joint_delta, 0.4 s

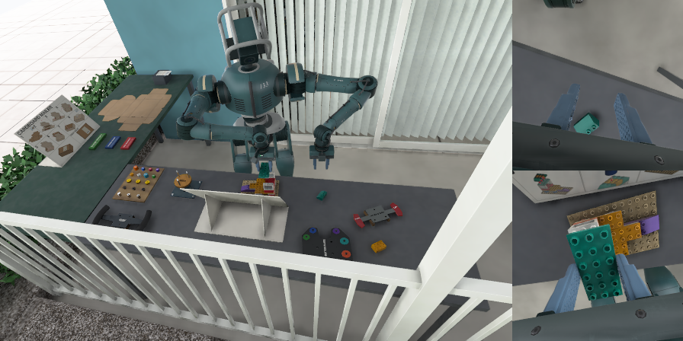R joints 97 12 -103 104 -86 77 101, 371 19 164, 0 -1 -100, -18 -98 1, 47. L joints 87 73 -110 128 75 -73 49, 328 292 91, 0 0 -100, 14 99 0, 46. Torso joints 410. Base. Camera 1332 70 1129, -70 -7 -71, 3 99 -13

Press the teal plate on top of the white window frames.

R461474467478460465495491 L514499486500502504500500 B500500500
